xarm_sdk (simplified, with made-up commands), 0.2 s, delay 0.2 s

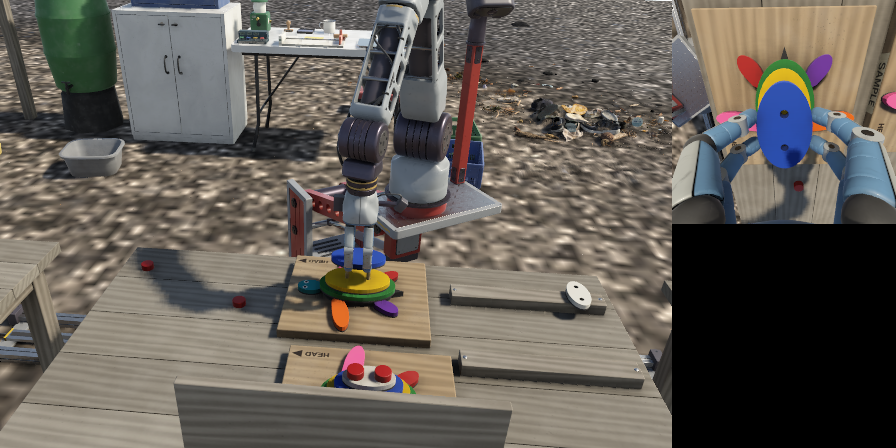R 571 -329 117, 0 0 -100, 86 -52 0, 57, tips 18 -36 146, 18 37 146, -18 37 146, -18 -36 146. Camera 1434 -826 752, -77 40 -49, 45 89 2
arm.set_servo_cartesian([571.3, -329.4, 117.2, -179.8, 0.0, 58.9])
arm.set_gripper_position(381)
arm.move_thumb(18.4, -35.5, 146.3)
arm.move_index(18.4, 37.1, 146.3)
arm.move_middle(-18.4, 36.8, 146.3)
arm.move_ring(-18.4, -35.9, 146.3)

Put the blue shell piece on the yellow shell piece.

arm.set_servo_cartesian([571.4, -329.7, 101.9, -180.6, 0.0, 58.9])
arm.set_gripper_position(280)
arm.move_thumb(18.4, -30.0, 145.7)
arm.move_index(18.4, 30.8, 145.4)
arm.move_middle(-18.4, 28.9, 145.3)
arm.move_ring(-18.4, -29.0, 145.3)
